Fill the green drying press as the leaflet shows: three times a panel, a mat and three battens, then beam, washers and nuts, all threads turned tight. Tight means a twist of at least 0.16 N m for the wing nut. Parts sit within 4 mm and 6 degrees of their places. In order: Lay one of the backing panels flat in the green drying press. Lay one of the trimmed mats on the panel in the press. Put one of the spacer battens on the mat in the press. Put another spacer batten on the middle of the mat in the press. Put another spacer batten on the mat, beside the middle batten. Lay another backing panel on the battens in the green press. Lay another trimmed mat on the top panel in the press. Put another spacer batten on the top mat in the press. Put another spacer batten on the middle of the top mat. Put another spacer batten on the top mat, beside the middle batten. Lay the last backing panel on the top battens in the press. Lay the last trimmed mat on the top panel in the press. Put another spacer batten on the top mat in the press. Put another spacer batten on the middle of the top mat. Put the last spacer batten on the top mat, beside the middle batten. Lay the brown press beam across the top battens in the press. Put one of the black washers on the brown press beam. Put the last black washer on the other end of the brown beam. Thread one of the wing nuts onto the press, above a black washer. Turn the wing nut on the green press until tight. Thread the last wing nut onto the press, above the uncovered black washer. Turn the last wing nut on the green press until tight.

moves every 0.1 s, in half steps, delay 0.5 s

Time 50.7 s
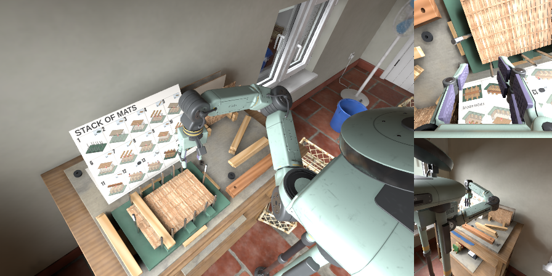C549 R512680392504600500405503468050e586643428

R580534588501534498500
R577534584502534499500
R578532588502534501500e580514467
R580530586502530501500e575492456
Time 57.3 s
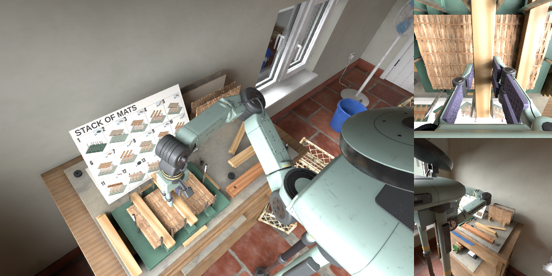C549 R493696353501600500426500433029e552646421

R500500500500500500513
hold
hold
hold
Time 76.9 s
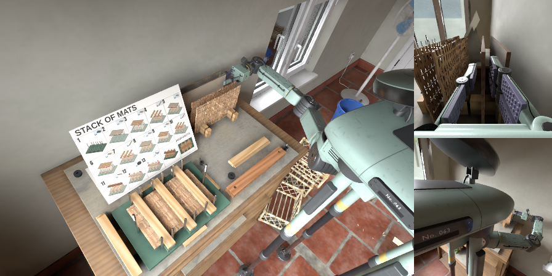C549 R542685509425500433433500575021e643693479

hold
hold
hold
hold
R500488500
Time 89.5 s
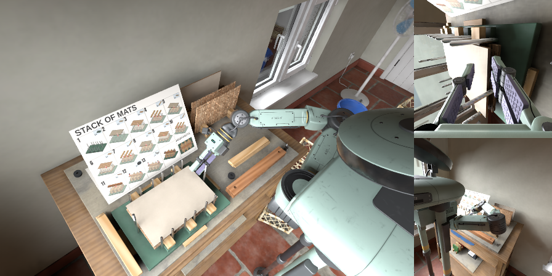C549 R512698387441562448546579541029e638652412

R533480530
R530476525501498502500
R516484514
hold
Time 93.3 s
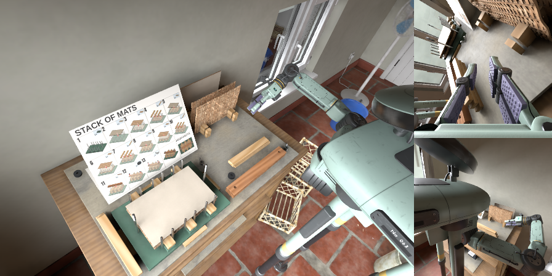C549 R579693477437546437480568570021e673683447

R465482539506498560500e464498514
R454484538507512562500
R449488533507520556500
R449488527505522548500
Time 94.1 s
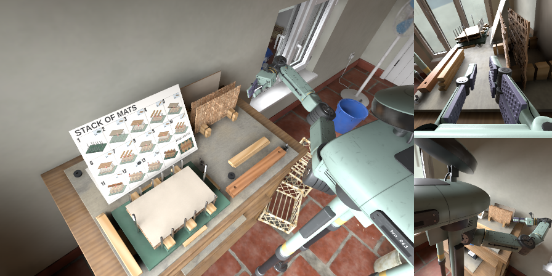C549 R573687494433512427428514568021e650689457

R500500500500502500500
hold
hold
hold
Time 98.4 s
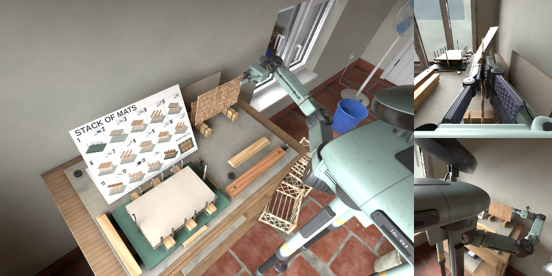C549 R559670490425500434434501575005e652691456

R502480433447512465500e578486458
R499478423445514466500
R495474416443514468500
R494474412444512470500
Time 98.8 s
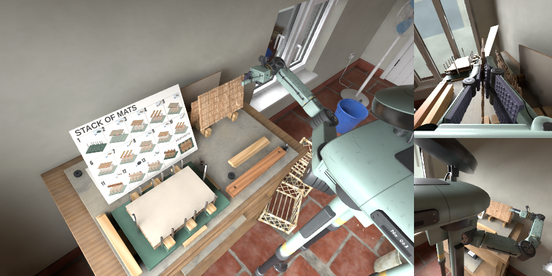C549 R560667482423497436441541569005e662689452

R492478411448510471500e562452447
R490482413455508473500
R493490429467504478500
R495498452479502483500
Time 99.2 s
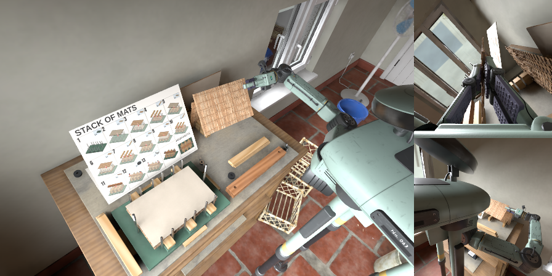C549 R560662466416493446463579549005e679685442

R498502478489500491500
R500500494
hold
hold
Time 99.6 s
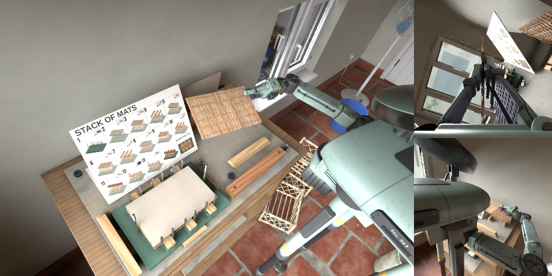C549 R558658450412494454481595523005e690675432

hold
hold
B500502503
B499509510
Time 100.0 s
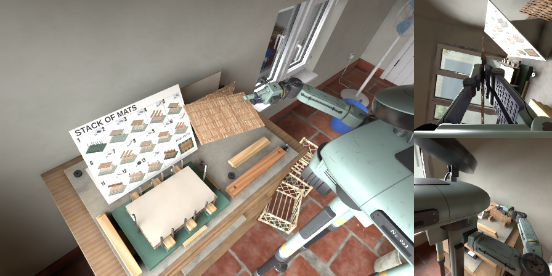C549 R558659445411496454487598517005e691672431

B497517520
B495525530
B494531538
B493536544
B492537545
B493535543
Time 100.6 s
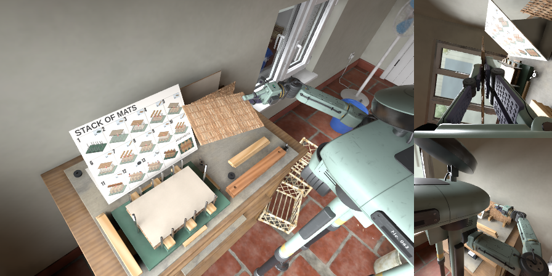C549 R554658443412496453486598516005e685672430

B494531539
B495526532
B496518523
B498510513
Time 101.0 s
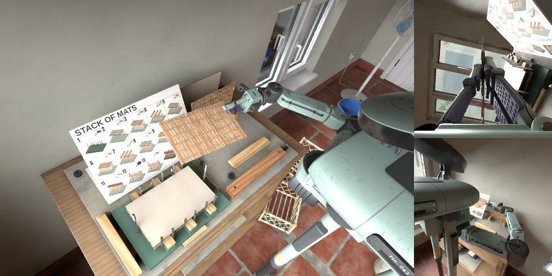C549 R529659421418496443485598515005e660672424

hold
hold
hold
hold
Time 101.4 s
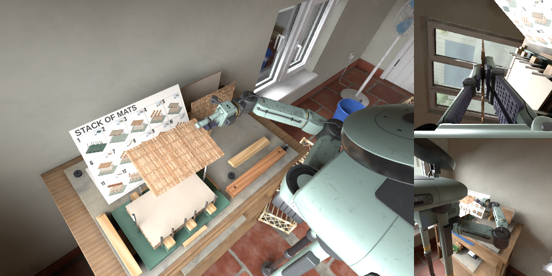C549 R508659399425496434483598513005e640672417

hold
hold
hold
R503506482497500490500
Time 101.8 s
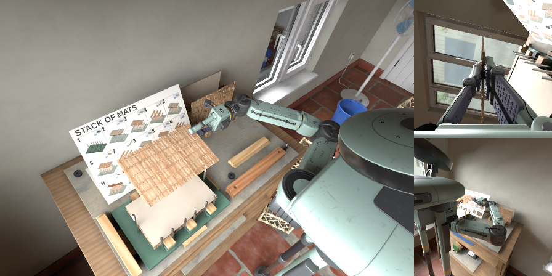C549 R506659397426496433483598513005e639672417

R507516465497500480500
R509524452496502472500
R510528447495502468500
R509526456495502474500
R507522471498500484500
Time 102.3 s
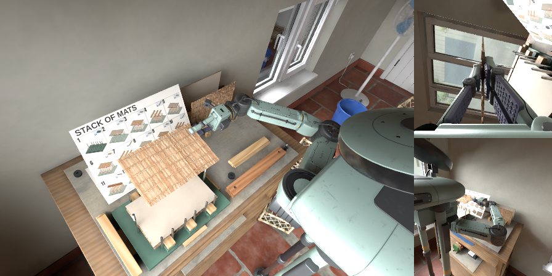C549 R506659397426496433484598513005e639671417

R503512489498500492500
R501504498
hold
hold
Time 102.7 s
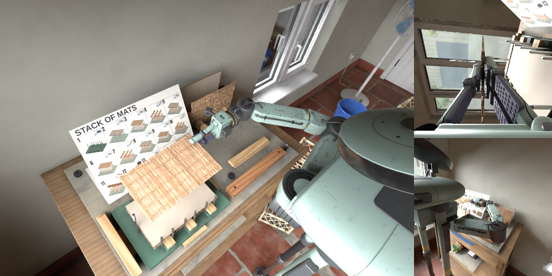C549 R508664385426511434506599509005e643659412

hold
hold
hold
R501498502
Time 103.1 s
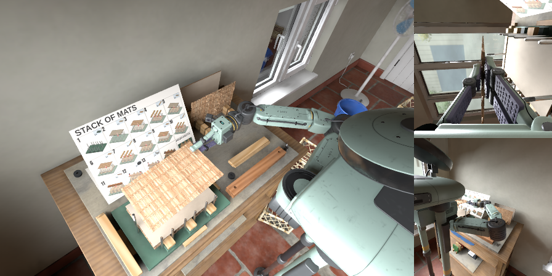C549 R509666384426513434510599508005e644658411

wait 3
R500520500
R500542500502502499500
R500558500
R501564502500500500500e500526506
R501568502
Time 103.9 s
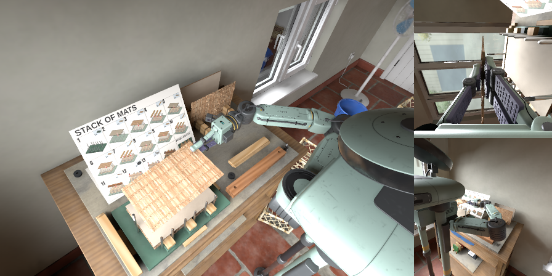C549 R509666384426513434510599508005e644658411

R502568501
R502556501
R500542500
R500532500
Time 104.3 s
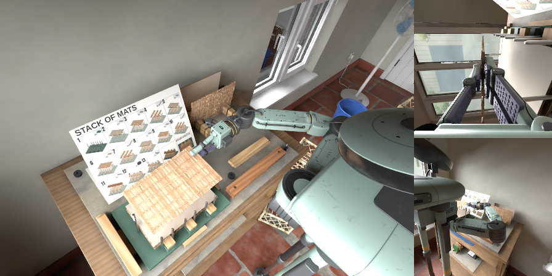C549 R509676384425513435509599509005e644663412

R500522500
R501512502
hold
R500500500
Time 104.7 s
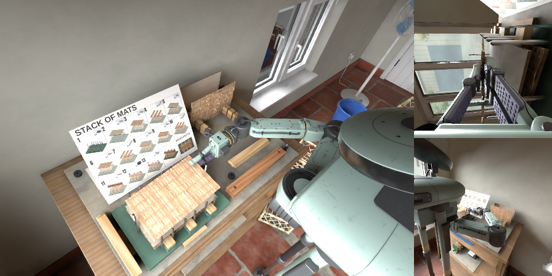C549 R509689384426512434509599508005e644670413

hold
R500500500500500500523
R500500500
hold
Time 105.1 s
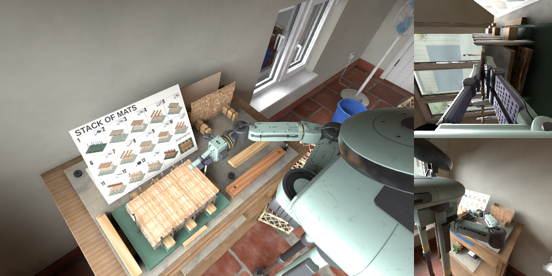C549 R509693384426513434510599509005e644671413

hold
hold
hold
hold
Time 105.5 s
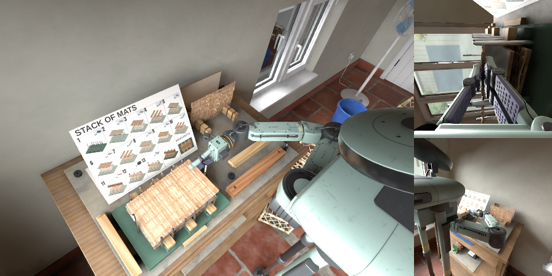C549 R509693384426513434510599509015e644671413

Re504522499
hold
hold
Re506584490
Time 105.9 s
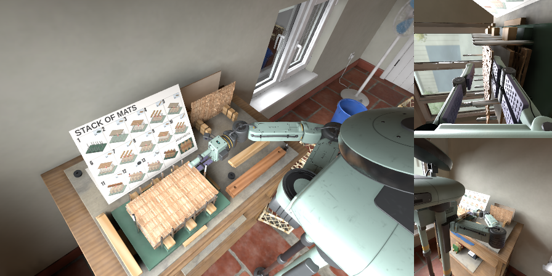C549 R509693384426513434510599509029e644671413

Re503614489
Re497592488
Re491572490
R500500500508500492500e492526500
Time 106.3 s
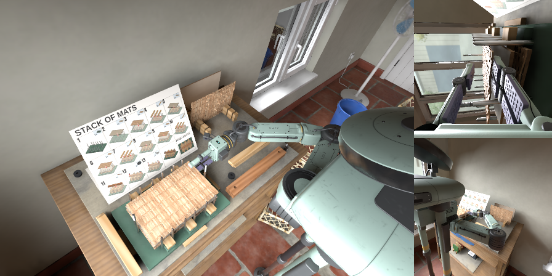C549 R509693384426513434510599509029e644674413

R500502500517500481500
R500502500524500475500e492412523
R500502500524500473500
R502502499522500473500
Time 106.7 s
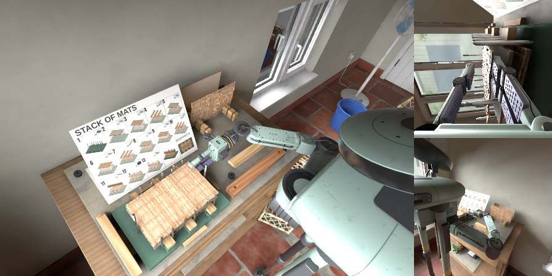C549 R509693384426514435510599509029e644695411

R502502499524500475500
R500502500524500475500
R500502500522500475500
R505506503516500481500
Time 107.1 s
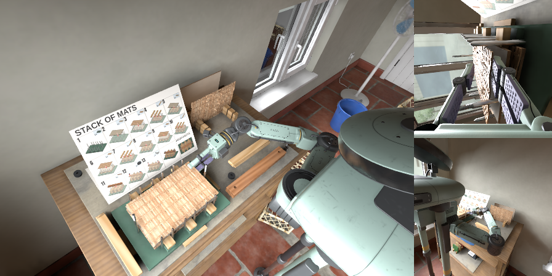C549 R509694385430535438526594523029e642681415

R508508508
R511510509
R511512509500500500500
R508508508
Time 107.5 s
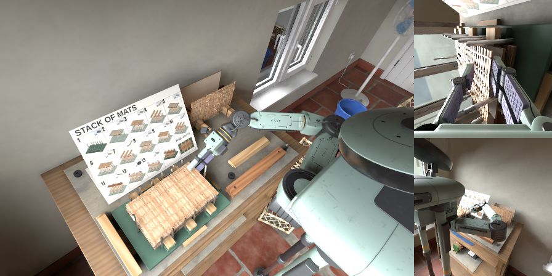C549 R510694385440560447544580540029e638659416

R508502508
R501500502
R492498492
R489498489
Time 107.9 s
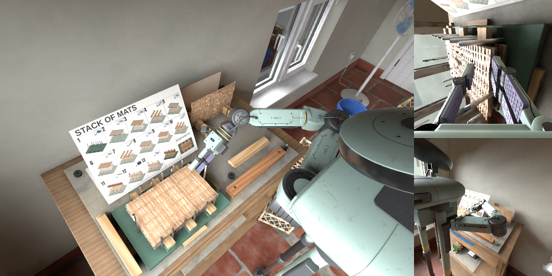C549 R512696386441562448546579541029e638657415

R495498495
R511492511
R530486527
R538478531502498499500
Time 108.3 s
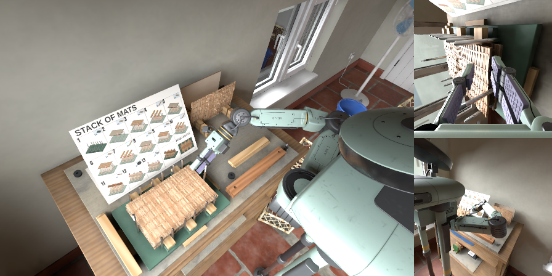C549 R512696386441562448546579541029e638657415

R533472528504494501500
R525480524517482501500
R519492522530466502521
R525502524537456500500
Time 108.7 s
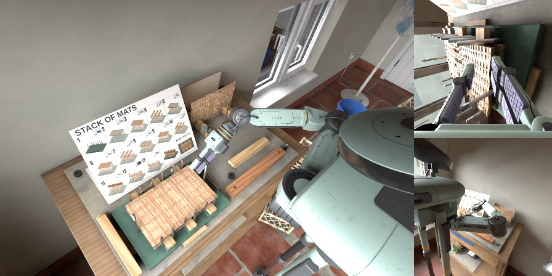C549 R514695389441562448546579541029e640657414

R540506531539452499500
R560508535541450499500
R572510536541446497500
R577514539538448496500
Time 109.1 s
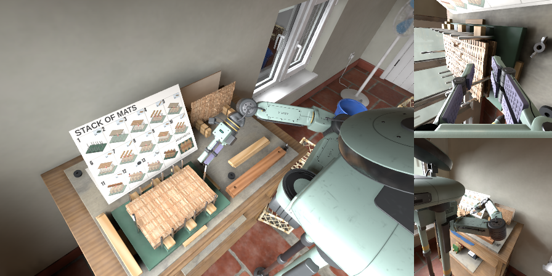C549 R520691394447567449538573556029e642658413

R584516541538446494500
R586514540540446493500e523494479
R586512540540446493500e528492474
R585510539537446492500e532500472
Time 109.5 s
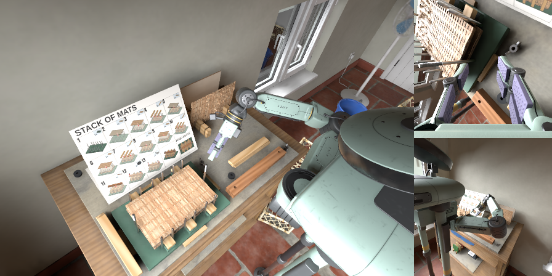C549 R532692401466582455512552585050e641657413

R584506539537446492500e533498468
R575506537537450490500e536474457
R565506534532454489500e534462451
R551510525525464491500e528464453
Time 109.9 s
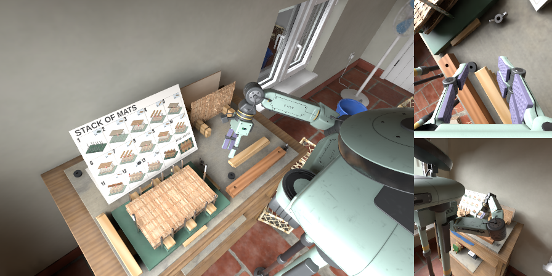C549 R552695411486595473472522593050e646657409

R532518518517478495500e519480466
R515516510510490497500
hold
hold
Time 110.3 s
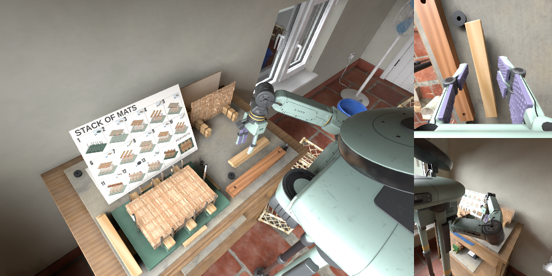C549 R567697419498600495441503581050e653654400

R497516497
R494530493498498501500
R495534495
R499530498500500500460
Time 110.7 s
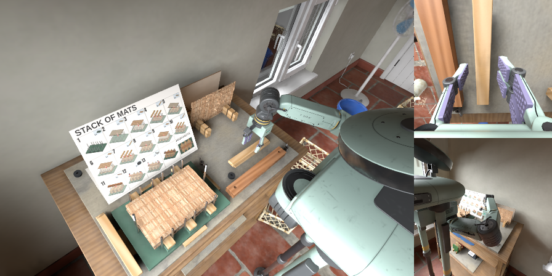C549 R571699421500600500436499576050e657652396

R500518500500500500460
R500504500500500500460
R500500500500500500460
R500500500500500500463
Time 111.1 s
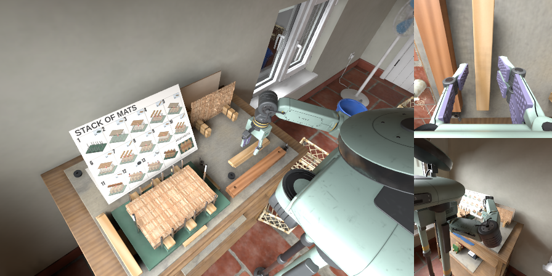C549 R570704420500600500435500576050e656654397

hold
hold
hold
R500496500
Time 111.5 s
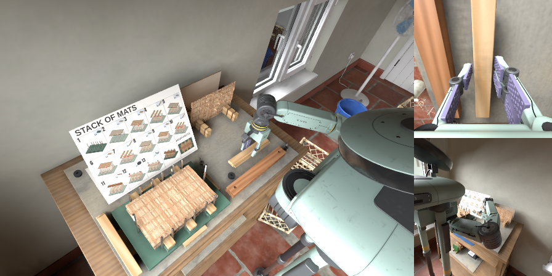C549 R570706420500600500435500576030e657655397

R500474500
R497452497500498500500
R483444484499490498500
R466446468499478498500
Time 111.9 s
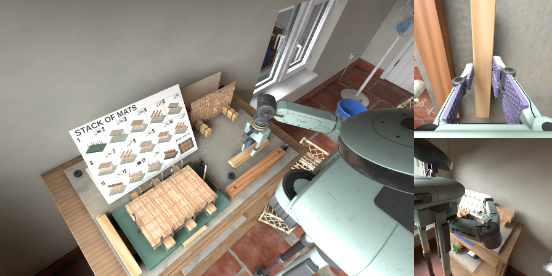C549 R570706420500600500435500576029e657655397

R444450449498466499500
R430452434496456499500
R426448429498454499500
R428440429498456501500e424454540
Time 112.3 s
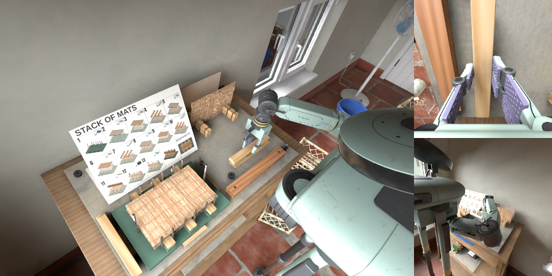C549 R567696418500600500431500572029e655651398

R429436431498456501500e418452535
R425436432498456501500e410452533
R423440432498458501500e403456531
R421448433496458501500e388476539
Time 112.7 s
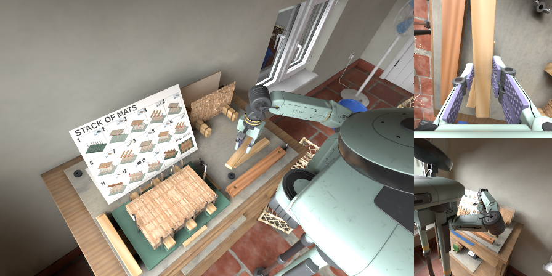C549 R555687406502600499414502551029e642643407

R414458430496454501500e369490543
R410472431496454501500e369488528
R406484431499452502500e356504526
R405496429497454503500e353514518
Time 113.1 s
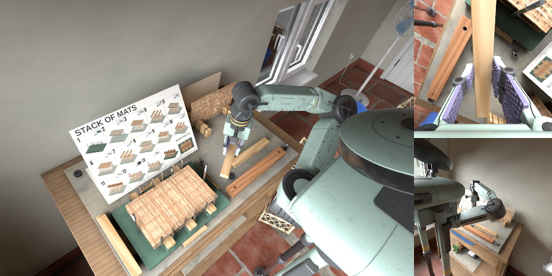C549 R537671389502600499401502517029e623633414

R404510431497458503500
R406516431499460502500
R409520428499464504500e380510477
R411524425500466506500e373530475
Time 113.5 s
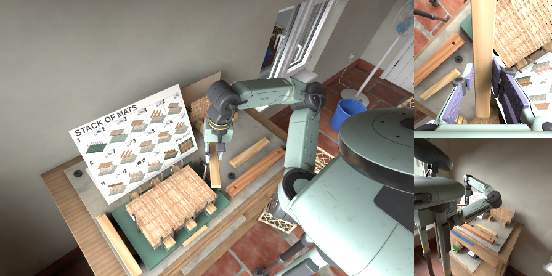C549 R520666375503600498401502486029e593631421

R413528427502468506500e383528466
R417532425503472503500
R427536431503476503500
R441540444501480504500
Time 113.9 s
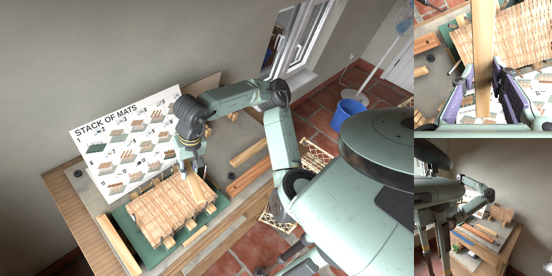C549 R500669360503600497410501457029e564632418

R461540465501488504500
R479534485501494504500
R491520496
hold
